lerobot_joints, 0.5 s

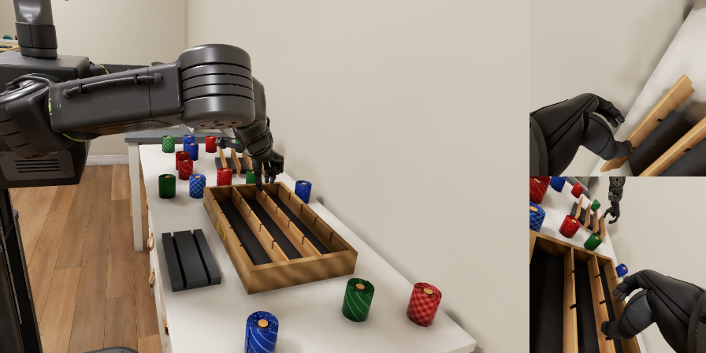R joints 113 39 -122 113 65 -35 43, 528 -72 147, 13 -3 -99, 70 71 7, 42, tips 13 12 104, 19 66 105, 5 66 105, -9 33 56, -18 33 50. L joints 92 42 -114 50 89 -36 3, 704 415 86, 4 26 -97, -99 15 0, 29, tips 12 -18 104, 20 -59 106, 5 -60 105, -8 -34 55, -18 -33 50. Torso joints 722. Base. Camera 204 -827 488, 36 86 -36, 93 -36 9
{"right_j1.pos": 112.5, "right_j2.pos": 38.9, "right_j3.pos": -122.3, "right_j4.pos": 113.0, "right_j5.pos": 64.9, "right_j6.pos": -34.8, "right_j7.pos": 43.2, "right_grip.pos": 52, "right_thumb_x.pos": 12.5, "right_thumb_y.pos": 11.7, "right_thumb_z.pos": 104.2, "right_index_x.pos": 19.5, "right_index_y.pos": 66.4, "right_index_z.pos": 105.3, "right_middle_x.pos": 4.8, "right_middle_y.pos": 66.5, "right_middle_z.pos": 105.4, "right_ring_x.pos": -8.7, "right_ring_y.pos": 33.5, "right_ring_z.pos": 55.6, "right_little_x.pos": -18.4, "right_little_y.pos": 32.6, "right_little_z.pos": 50.1, "left_j1.pos": 91.6, "left_j2.pos": 41.7, "left_j3.pos": -114.1, "left_j4.pos": 49.9, "left_j5.pos": 88.8, "left_j6.pos": -36.2, "left_j7.pos": 2.6, "left_grip.pos": 37, "left_thumb_x.pos": 12.4, "left_thumb_y.pos": -17.7, "left_thumb_z.pos": 104.2, "left_index_x.pos": 20.1, "left_index_y.pos": -59.0, "left_index_z.pos": 105.5, "left_middle_x.pos": 5.2, "left_middle_y.pos": -60.5, "left_middle_z.pos": 105.2, "left_ring_x.pos": -8.4, "left_ring_y.pos": -33.5, "left_ring_z.pos": 55.4, "left_little_x.pos": -17.8, "left_little_y.pos": -32.6, "left_little_z.pos": 49.8, "t1.pos": 722.0, "forward.pos": 0.0, "left.pos": 0.0, "turn_left.pos": 0.0}

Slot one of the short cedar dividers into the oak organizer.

{"right_j1.pos": 112.5, "right_j2.pos": 39.0, "right_j3.pos": -122.3, "right_j4.pos": 113.1, "right_j5.pos": 64.9, "right_j6.pos": -34.8, "right_j7.pos": 43.2, "right_grip.pos": 52, "right_thumb_x.pos": 12.6, "right_thumb_y.pos": 11.1, "right_thumb_z.pos": 103.9, "right_index_x.pos": 19.3, "right_index_y.pos": 66.1, "right_index_z.pos": 105.2, "right_middle_x.pos": 4.8, "right_middle_y.pos": 66.5, "right_middle_z.pos": 105.4, "right_ring_x.pos": -8.8, "right_ring_y.pos": 33.4, "right_ring_z.pos": 55.6, "right_little_x.pos": -18.1, "right_little_y.pos": 32.6, "right_little_z.pos": 50.1, "left_j1.pos": 86.0, "left_j2.pos": 39.6, "left_j3.pos": -112.6, "left_j4.pos": 45.5, "left_j5.pos": 88.9, "left_j6.pos": -32.3, "left_j7.pos": 1.4, "left_grip.pos": 23, "left_thumb_x.pos": 12.5, "left_thumb_y.pos": -24.2, "left_thumb_z.pos": 103.2, "left_index_x.pos": 19.1, "left_index_y.pos": -52.6, "left_index_z.pos": 104.5, "left_middle_x.pos": 5.2, "left_middle_y.pos": -54.3, "left_middle_z.pos": 104.2, "left_ring_x.pos": -8.4, "left_ring_y.pos": -33.6, "left_ring_z.pos": 54.7, "left_little_x.pos": -17.5, "left_little_y.pos": -32.5, "left_little_z.pos": 49.9, "t1.pos": 722.0, "forward.pos": 0.0, "left.pos": 0.1, "turn_left.pos": 0.0}
